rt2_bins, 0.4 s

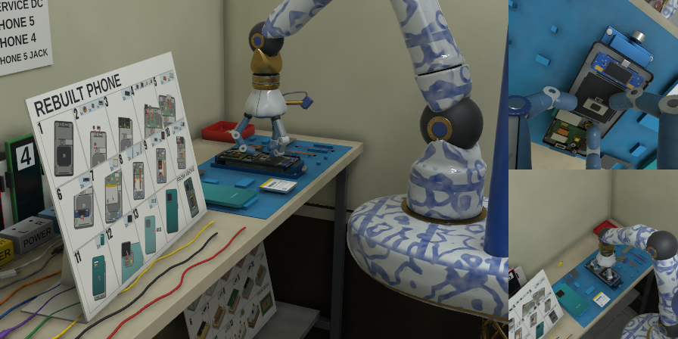R 461 -57 35, 0 1 -100, 0 100 1, 43, tips 0 -29 132, 25 14 132, -26 15 132. Base. Camera -145 1287 477, 41 -86 -31, -90 -43 0

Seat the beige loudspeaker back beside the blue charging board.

0 127 128 122 126 127 126 203 128 131 128 124 126 128 132 126 128 128 128 128
